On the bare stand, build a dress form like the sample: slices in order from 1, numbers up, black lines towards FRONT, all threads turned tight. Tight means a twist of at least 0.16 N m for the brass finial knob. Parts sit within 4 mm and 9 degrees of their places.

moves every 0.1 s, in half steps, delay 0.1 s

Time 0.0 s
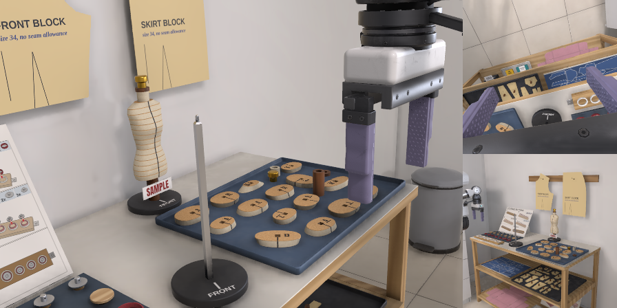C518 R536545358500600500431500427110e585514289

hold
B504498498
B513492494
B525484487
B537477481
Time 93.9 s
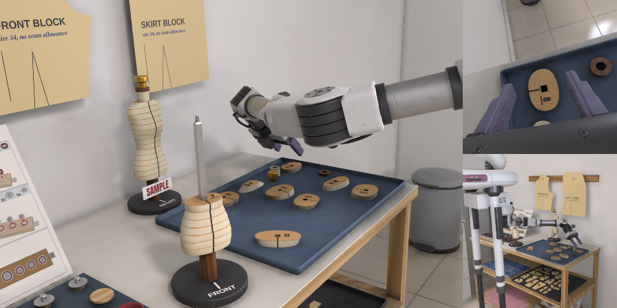C518 R536600561549571551572500430064e538548447

hold
hold
R502510502
R506520506
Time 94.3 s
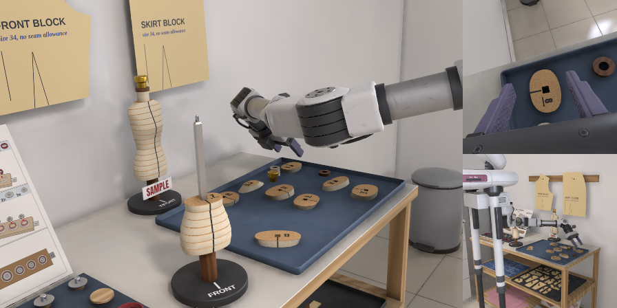C518 R536601561549571551572501431064e538548447

R508536508
R508544508
R506540506
R502530502498500500475
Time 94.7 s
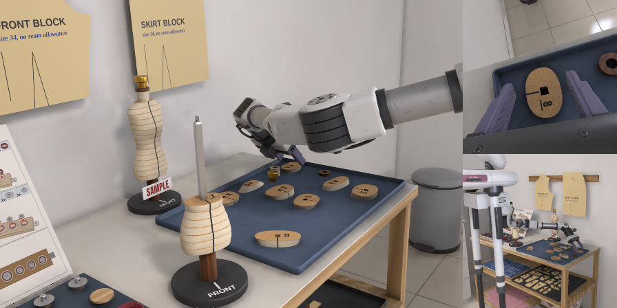C518 R538609563549571551572500431064e540552449

R500518500
R500510500
hold
hold
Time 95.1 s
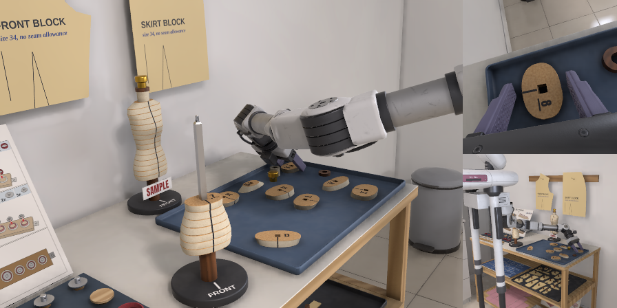C518 R538612563549571550572500431053e540553450

hold
hold
hold
hold
R500488500500500500496
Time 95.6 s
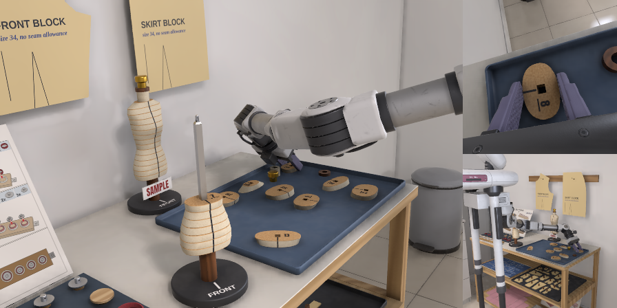C518 R538612563549571550572500431042e540553450

R500472498500498500500
R494448482500496500500
R488432462500492500500
R481430442500482498500
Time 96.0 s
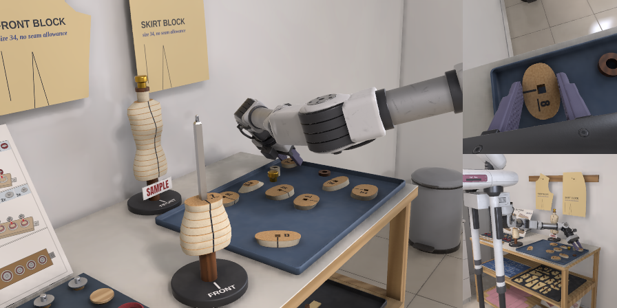C518 R537604560547571552574500432042e537548444

R479438430500470498500
R479450430500464500500
R483458438500462500500
R485464444500462500500
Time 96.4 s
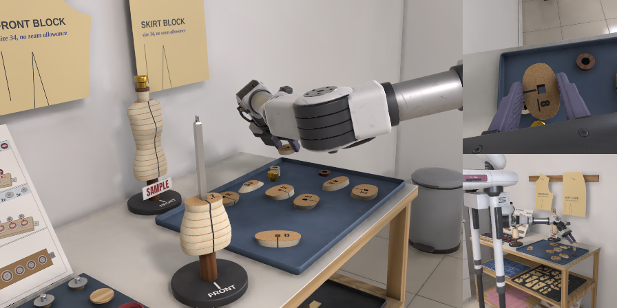C518 R533592547535571561587500450042e533541421

R485466446500462498500e499444420
R483466446500462498500e503436426
R483466448498460500500e507432434
R485468448498460500500e511426440
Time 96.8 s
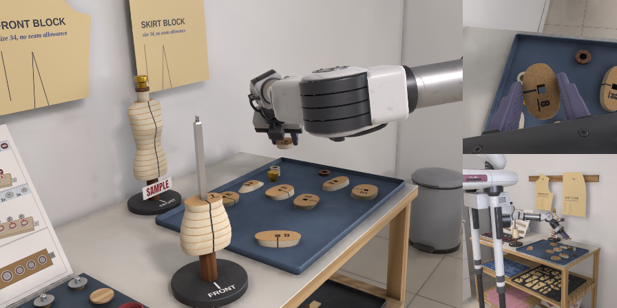C518 R530584535517571569597500476042e534529405

R485468448500460500500e517422444
R483470446500462500500e521420448
R483472446500462500500e522432456
R483466446500460500500e524438454
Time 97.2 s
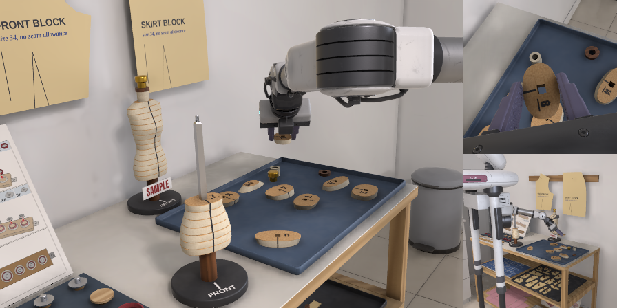C518 R526577524497571571600500504042e538512394

R485470446500460500500e524460454
R483470446500460500500e522482458
R483468446500460500500
R483470444500458498500
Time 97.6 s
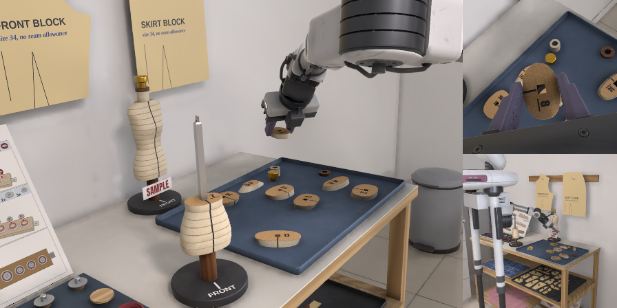C518 R523571513477571567595500532042e543507385

R483470444500460498500
R483470446498460500500
R483470446498460500500
R485472446500460500500
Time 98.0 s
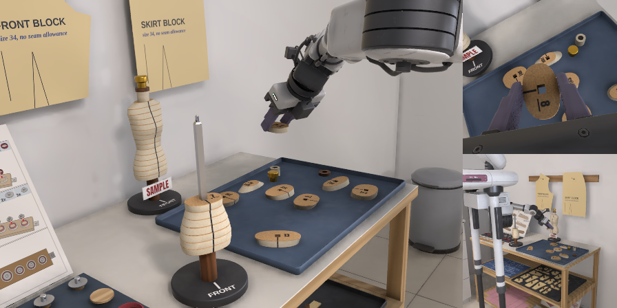C518 R520564501459571557581500558042e547505378

R485472444500460500500
R483470444498460500500
R483470446498460500500
R483472446500460500500
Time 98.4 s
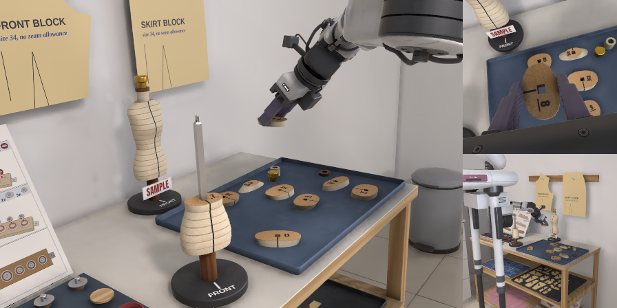C518 R516558489444571543561500579042e551501375

R485472444500460502500e516468494
R485472444500462500500
R483470444498462500500e508490494
R483472444498460500500e498512496
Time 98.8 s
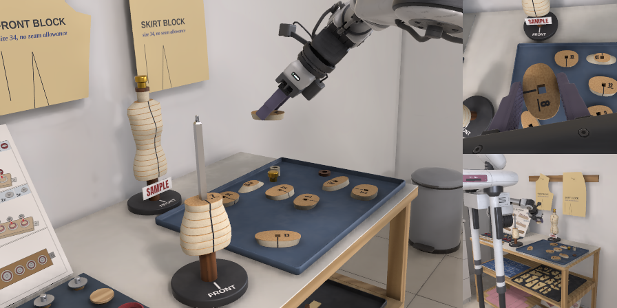C518 R513552477434571526537500593042e554497373

R483472446500460500500e500502500
R483474446500460500500e504486502
R483472444498460500500
R485474444498460500500
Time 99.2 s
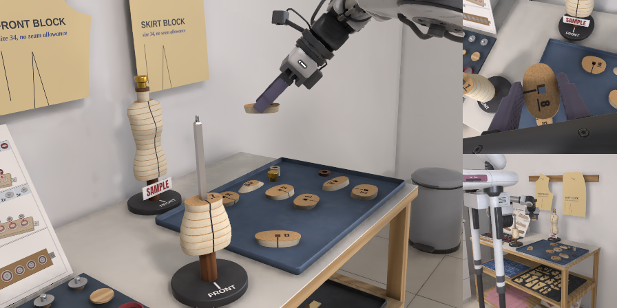C518 R509546466430571506508500600042e555495373

R483474444500460500500
R483474442500460500500
R483474440500460500500
R481472436498460500500e508490496
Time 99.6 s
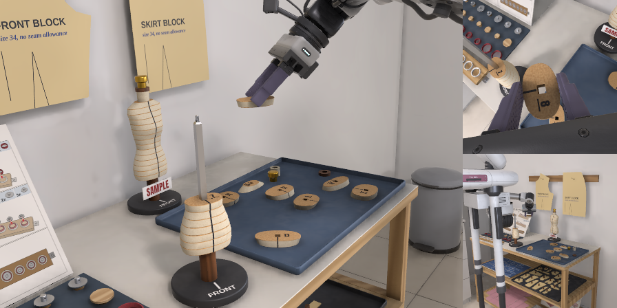C518 R506540453431571486480500598042e557491373

R479470428498462500500e510500488
R475472420500468500500
R475476416500476500500
R481486434500486502500
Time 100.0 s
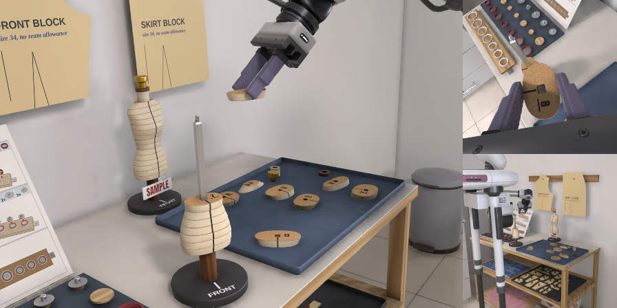C518 R501535438437571469456500590042e561491368

R488496460
R494502482
hold
hold
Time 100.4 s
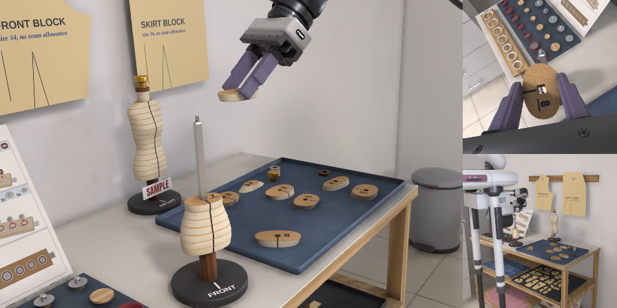C518 R499534430438571466452500588042e564491364

hold
hold
hold
R500502502
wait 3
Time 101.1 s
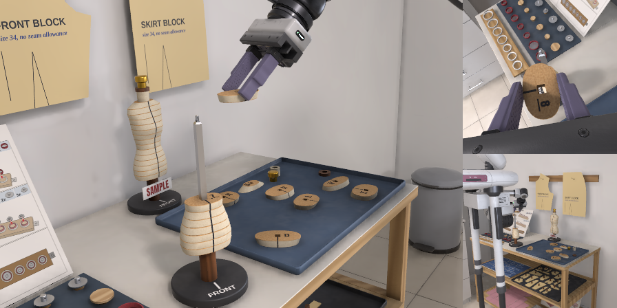C518 R499534430438571466452500588042e564492365

R492500498
R482500494
R466500486
R452500480
R444500477
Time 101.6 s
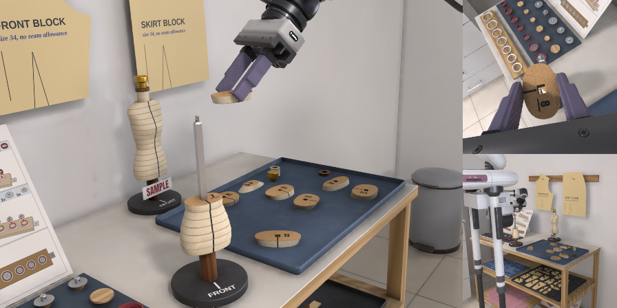C518 R494534428438571466452500588042e563493364

R446502479500500500500
R460504486
R478508492
R492506498
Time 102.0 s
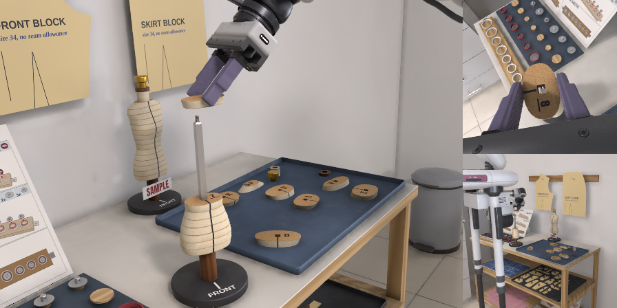C518 R484535424438571466452500588042e562494364

hold
R500500500
hold
R500502498
R498508496
R494514492
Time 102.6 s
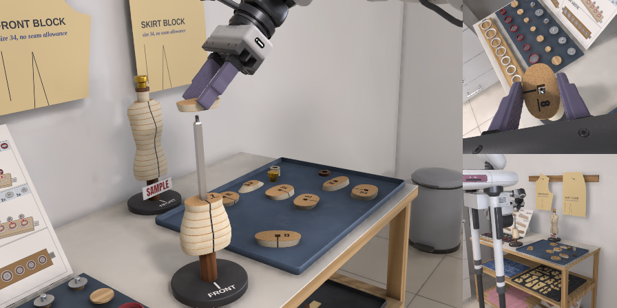C518 R484536424438571466452500588042e562495364

R496522492
R498528496
R500534500
R500540502
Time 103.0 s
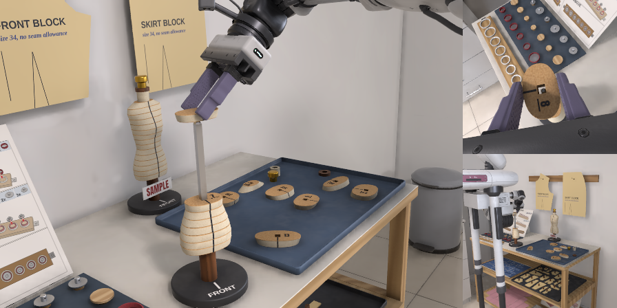C518 R483541423438571466452500588042e562497363

R500562500
R498580498
R500588500
R500590500
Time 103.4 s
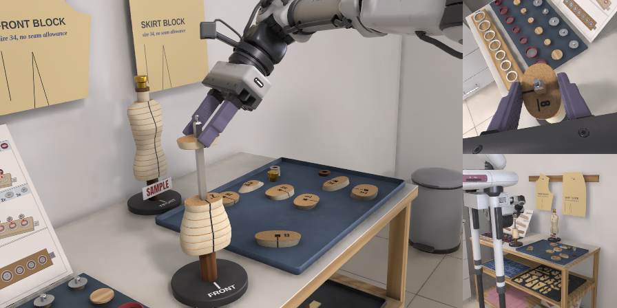C518 R483554423438570466452500588044e559504363

R500580500
R500560500500500500517
R500542500
R498528500
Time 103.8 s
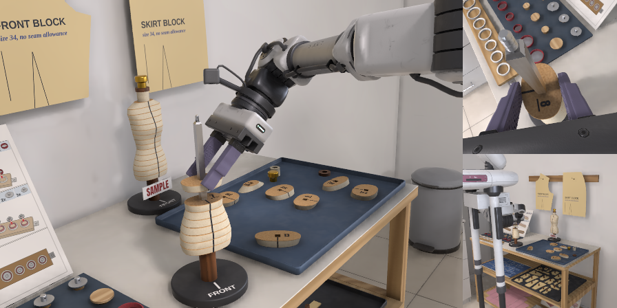C518 R483569423438571466452500588045e557511363

R500514500
R500504498
hold
hold
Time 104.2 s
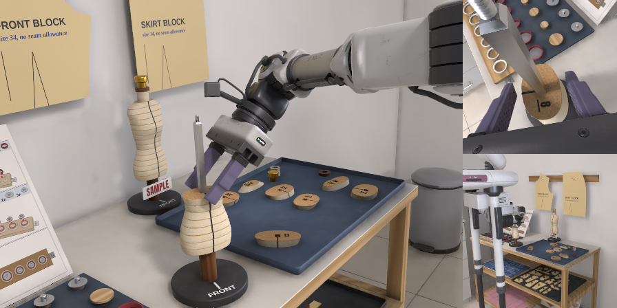C518 R483572423438571466452500588062e557512363

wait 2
R506492504
R516482510
R532466524
R542456538500498500500
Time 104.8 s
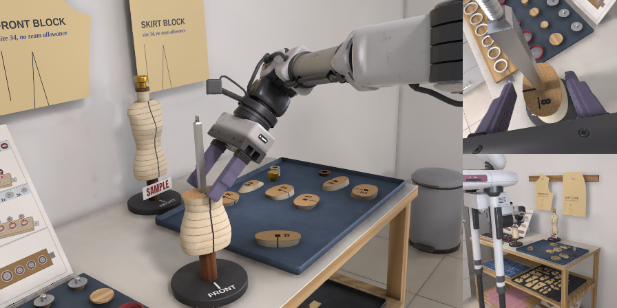C518 R485569424438571466452500588062e557510363

R543462562498494500500
R541478584498488498500e445480577
R537496598500484498500e439466601
R533508600500482500503e443462613
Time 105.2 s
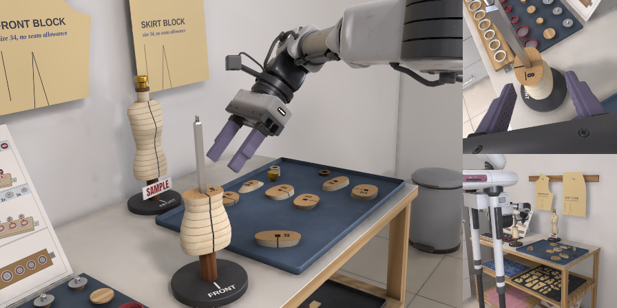C518 R494563439440571462447501585062e548505377

R535518598500482500500e451464621
R537526596500482500505e457480624
R543532592500482500500e465490620
R547536588500482500500e473496618
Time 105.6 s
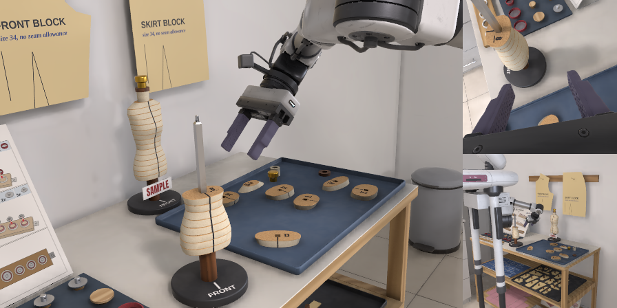C518 R501567459445570455436500577067e538500402

R551540585500482500500e483496616
R555542581502482500503e489506612
R561546577502482500500e495510608
R565550571500482498500e503508608
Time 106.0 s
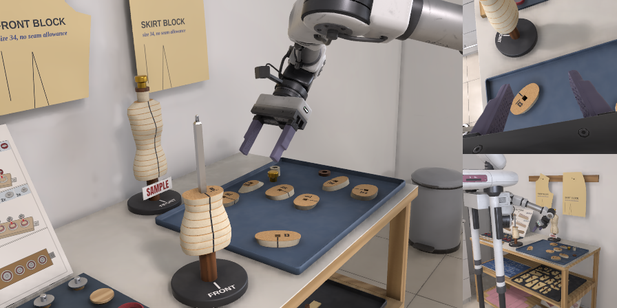C518 R512575476452570448427500568070e536501426

R567552567500482498500e511506608
R569554563500482500500e513516598
R571558559502482500500e517518594
R569562555502482500500e517530584
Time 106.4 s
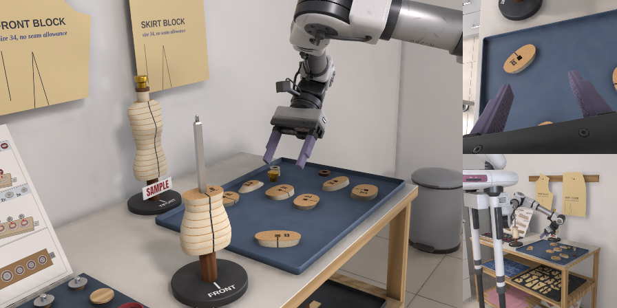C518 R526587490459570442418500558070e538504448

R560558549500486500500
R552556541500492498500e517536562
R534542530e518518548
R520528518e514504530
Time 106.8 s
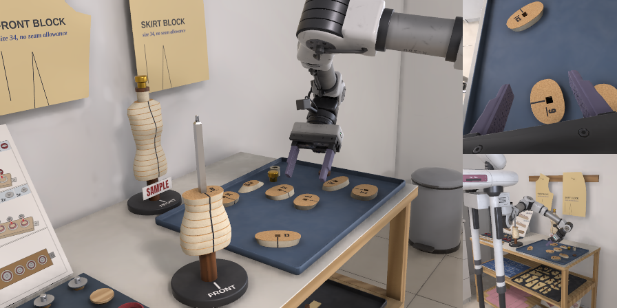C518 R538599500465570438414500550070e542510462

R508514508e508500516
hold
hold
hold
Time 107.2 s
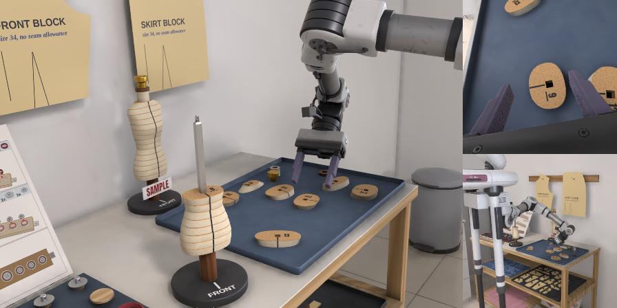C518 R539601501465571439414500550070e543510464

hold
R496506496
R490516494
R486530490
R484540488
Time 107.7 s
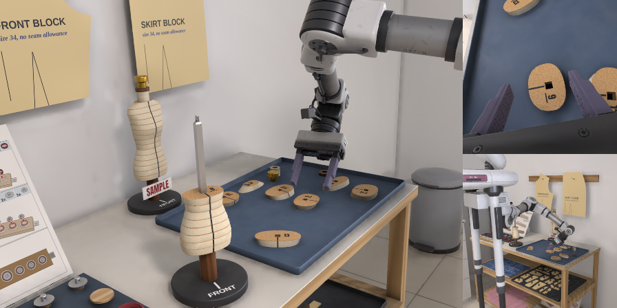C518 R538603501465571439414500551070e542512463

R488536490
R494526496500500500476
R498516500
R500510500
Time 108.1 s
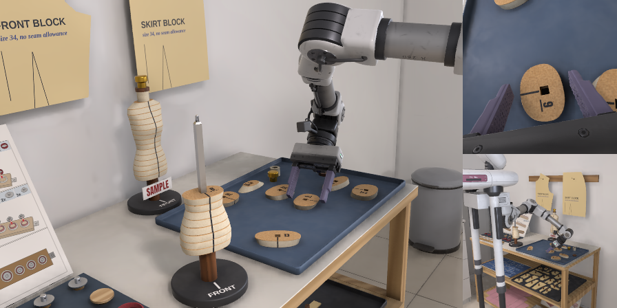C518 R536610499465571439414501550070e542516463

R500506500
hold
hold
hold
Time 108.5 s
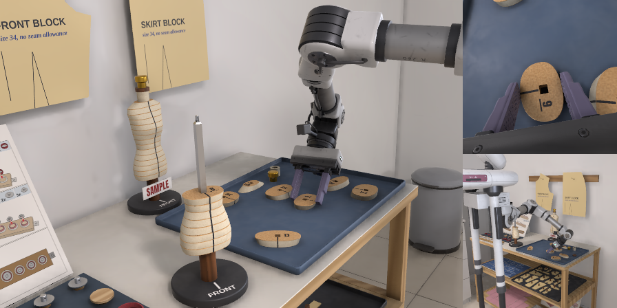C518 R536611499464570439414501551049e542516464

hold
R500504500500500500496
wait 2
R500492500
R498476500
R492448498502502500500
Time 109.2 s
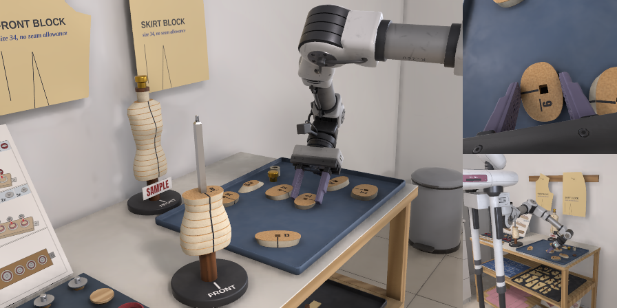C518 R536609499464570439414501551049e542515463

R484426494500506500500
R470410486500512500500
R458406480500518500500
R452404476500522500500
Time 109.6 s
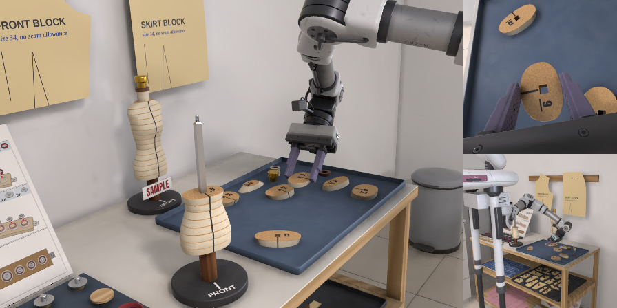C518 R530591496459571442418500558049e541501455

R452406474498524500500e503430436
R450408469498524500500e497450422
R450412463500524502500e497458414
R450414459500524502500e497468406
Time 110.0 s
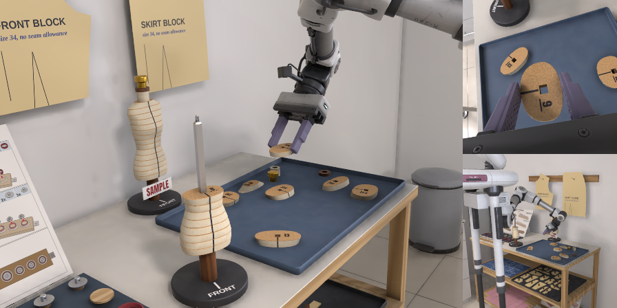C518 R520572490450571450430500571049e541489439

R450414455500526500500e497482400
R450416451498524500500e501488394
R451418447498524500500e505494394
R453422442500522500500e507504392
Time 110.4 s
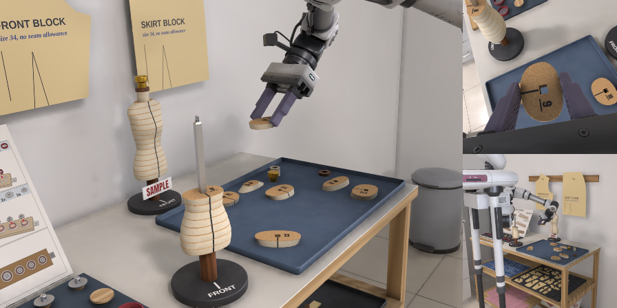C518 R510554480442571460444501583049e542485418

R453428436500518502500e513504394
R453432430500512502500e525492406
R455438426e525500412
R459444420e521518412
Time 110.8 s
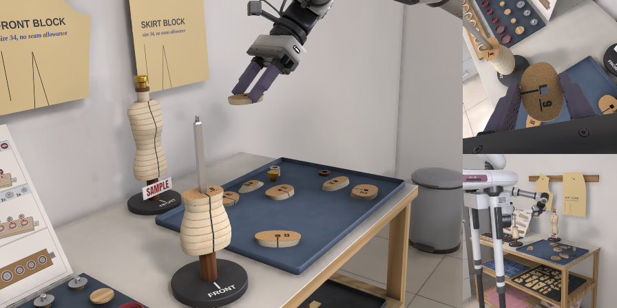C518 R501539466438571466452500588049e546485397

R461454412e521528414
R461464406e527528416
R463474402e535524418
R465488400
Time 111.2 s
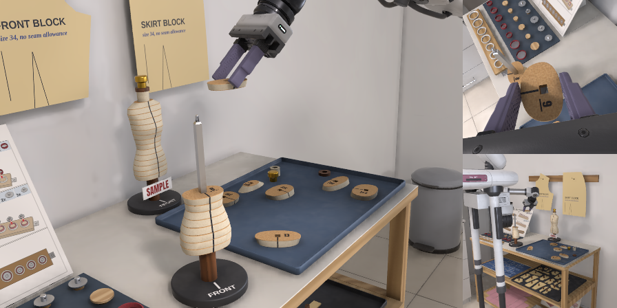C518 R493531446438571466452500587049e552491379

R465500400
R467514408
R469522422
R475522446
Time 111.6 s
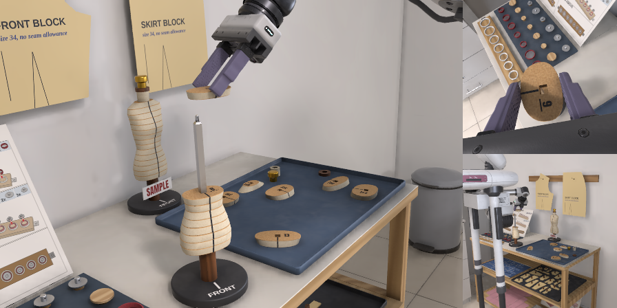C518 R486533427438571466452500587049e560495366

R482516468
R492508488
R498502496
R500500500
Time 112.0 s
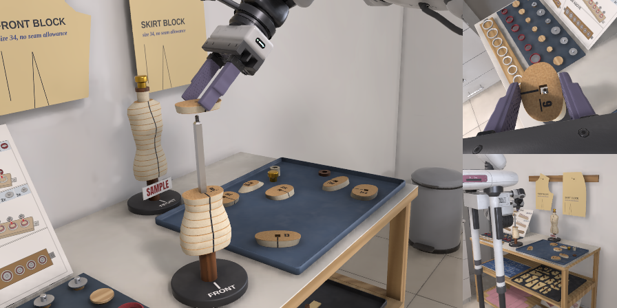C518 R484535423438571466452500587049e562497363

hold
R500502500
R498508498
R496516496
R496522498
R498526500500502500500
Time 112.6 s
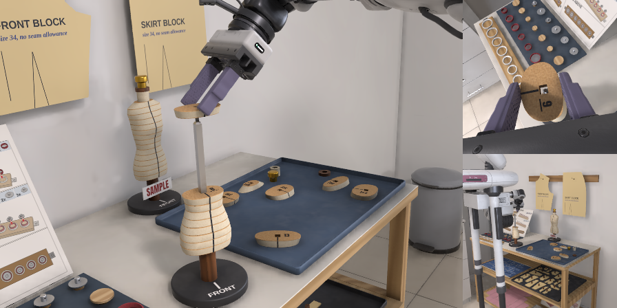C518 R483538422438571465451500587049e562498363

R500530500
R500536500
R500554498
R500572500
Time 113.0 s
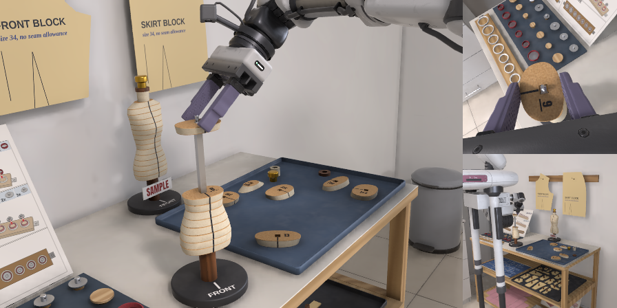C518 R483546422438571466452500588050e561502362

R500582500
R500582500
R498568500
R500552500500498500517
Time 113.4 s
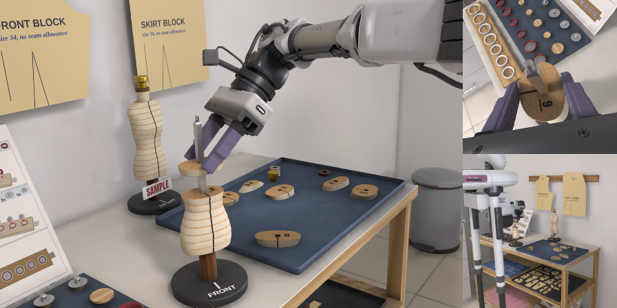C518 R483563422438571466452500588052e559510362

R500536500
R500526500
hold
R500504500
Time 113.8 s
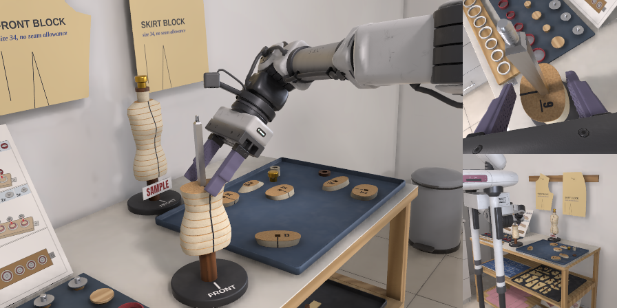C518 R483568422438571466452500587069e558513362

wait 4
R508492504
R518482510
R536474526500502500500
R550474543500506500500
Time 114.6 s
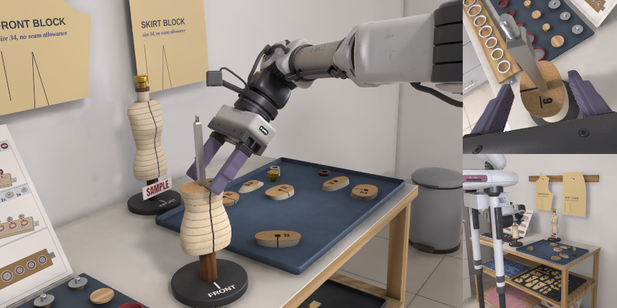C518 R486566424438571466452500588069e558511363

R555490565500516500500
R553508581498526500504
R545520588500534500500
R535526588500536500509
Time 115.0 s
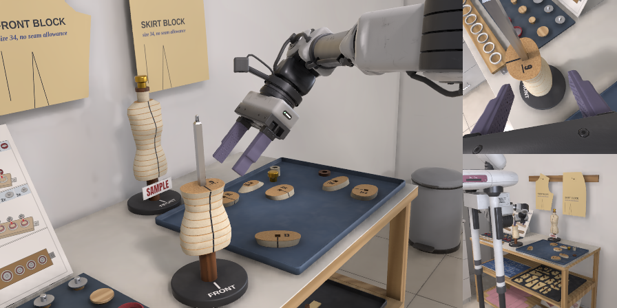C518 R497565438434570474464500593069e554511367

R525530588500538500500
R519530590500538500506
R511532590500538498500
R503534592500538498505e474512534
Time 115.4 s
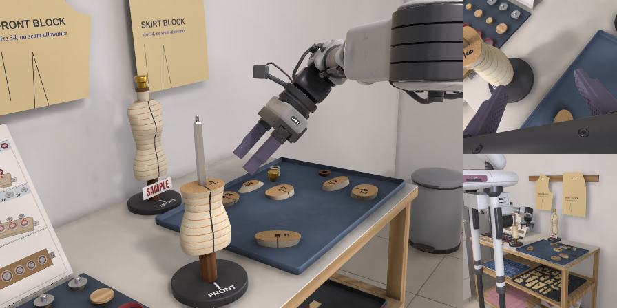C518 R502571457429570493491501600084e548514374

R497536590502538500500
R493536590502538500500
R487538588500538500500
R481540586500538500500
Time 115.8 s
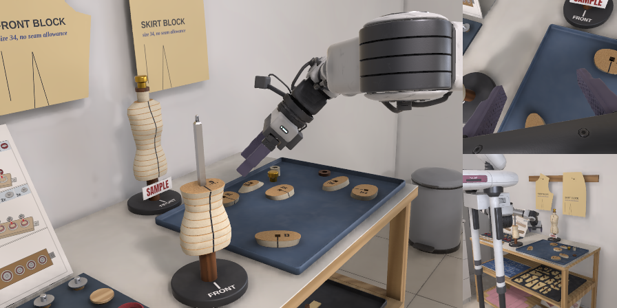C518 R501578476431571513518500598089e543518382

R477542584502538500500e482522534
R475544584502540500500e484522532
R475546582502540500500e484520536
R475550580500536500500
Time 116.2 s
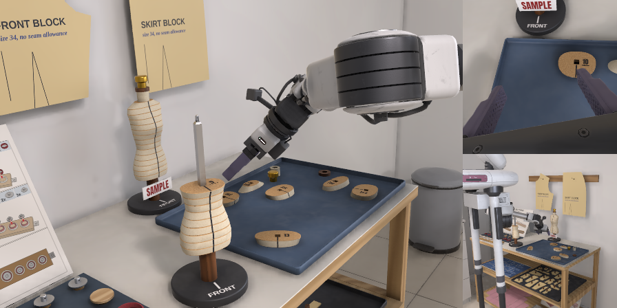C518 R496588494437571531545500589089e539523390

R477552576500530500500
R481554566502522500500
R490542546502512500500
R496528526
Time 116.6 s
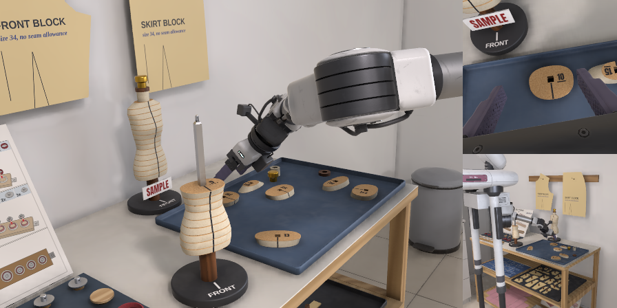C518 R492599509444571543561500579089e536530399

R498514512
hold
hold
hold
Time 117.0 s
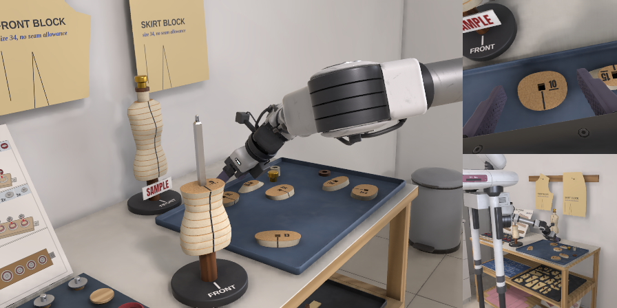C518 R492601511444571544562500579089e535531401

hold
hold
R500500498
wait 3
R496506502500502500500
R490514506
